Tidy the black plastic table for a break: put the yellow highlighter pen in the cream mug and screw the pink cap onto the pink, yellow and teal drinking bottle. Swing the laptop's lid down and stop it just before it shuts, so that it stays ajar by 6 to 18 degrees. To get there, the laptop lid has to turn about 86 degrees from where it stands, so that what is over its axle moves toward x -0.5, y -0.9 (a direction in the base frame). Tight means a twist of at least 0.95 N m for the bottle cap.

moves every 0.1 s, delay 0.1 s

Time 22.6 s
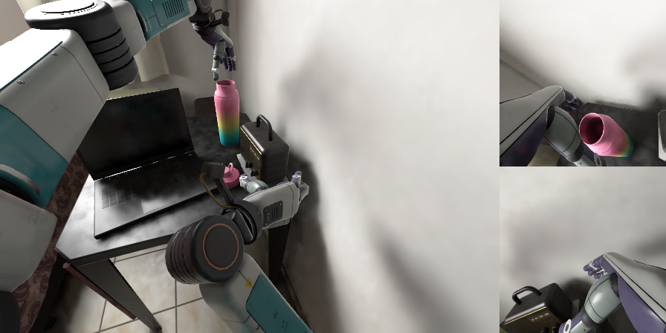C540 R512572327497538593600500504093t515490622i521604619m504605623r487605619l472602598e537607242 L478547430500600499460499408093t515510622i521396619m504396623r487394619l472400599e443513332

Rt498483494i500518489m500514492r500510495l499505497
Rt498478487i500521484m500521485r500518489l499511492
Rt501481486i500517486m500521484r500522484l498517484
Rt500489490i500510490m500512489r500517485l498517483
Rt502496494i500505494m500507493l498510488
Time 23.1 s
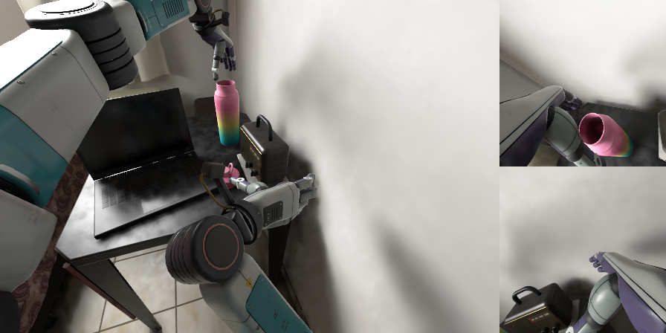C540 R512572327497538593600500504093t514466610i521628603m504628607r487626606l470616587e537607242 L478547430500600499460499408093t515510622i521396619m504395623r487394619l472399599e443513332

Rt501499497r500504495
Rl499503496
Rl500501498 L500506501t500496500i500503501m500504500r500505500l500502501
Rl500501499 L501519505t500495500i500504501m500506500r500506500l500503502
Rl500500499 L501526507t500495500i500504501m500506500r500506500
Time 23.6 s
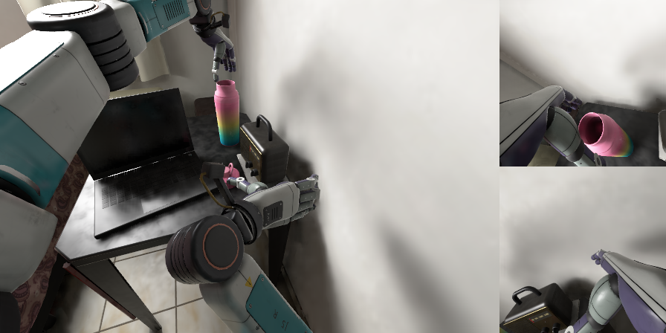C540 R512572327497537593600500504093t515463605i521631599m504632603r487632599l468623577e537607242 L478551431500600499460499408093t515507622i521399620m504399623r488398619l472400600e444515333

Rl500501500 L501525504t500495500m500504500r500504500
L500517501t500497500l500502501
L499508500
L500502500i500502501
L501500499t500498500i500504501m500502500r500501500l500502501
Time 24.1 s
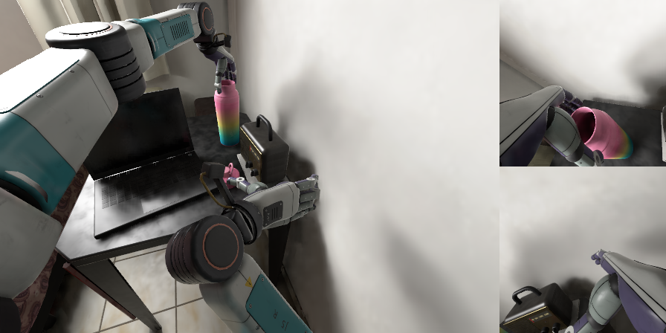C540 R512572327497538593600500504093t515463605i521631599m504632603r487632599l468624577e537607242 L479559432500600499460499408086t515502622i521401620m504402623r488402619l472403601e444519333

L500500499t500499500i500502501m500501500r500500501l500501500
Lr500500501
Lt500501500m500499500r500499500
Lt500497500m500504500r500503499l500498499
Lt500495500i500503501m500506500l500497499
Li500505501r500504500
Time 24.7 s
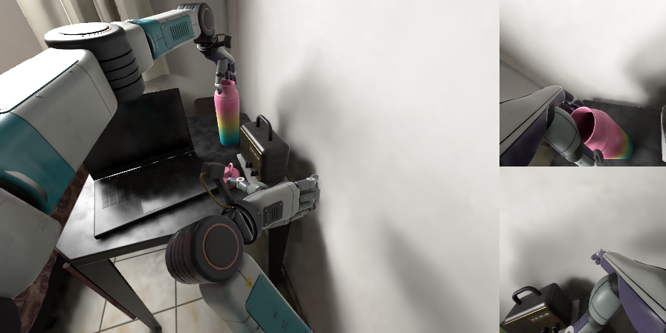C540 R512572327497538593600500504093t515463605i521631599m504632603r487632599l468624577e537607242 L479559432500600499460499408081t515500622i521403621m504405623r488404619l471403601e444520333

Lt500496500m500505500r500506500
Lt500497500i500504501m500505500r500506500l501502501
Lt500497500i500504501m500505500r500505500l501503502
Lt500497500i500506501m500505500r500505500l500503502
Li500507500m500505500r500506500l500504502
